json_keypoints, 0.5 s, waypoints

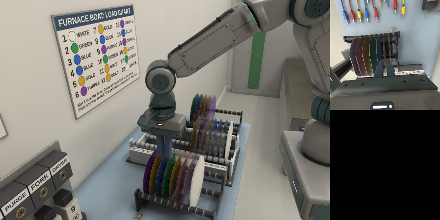R 546 214 164, 0 0 -100, 99 -17 0, 8. Base. Camera 404 749 572, 22 -87 -44, -97 -22 -5
{"arm": {"points": [546.2, 213.3, 284.4, 532.1, 216.0, 164.5, 559.7, 211.4, 164.4]}, "base": [0.0, 0.0, 0.000]}

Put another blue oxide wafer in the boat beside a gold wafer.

{"arm": {"points": [546.0, 213.7, 267.6, 531.5, 216.6, 147.7, 560.1, 211.8, 147.6]}, "base": [0.2, 0.0, 0.000]}
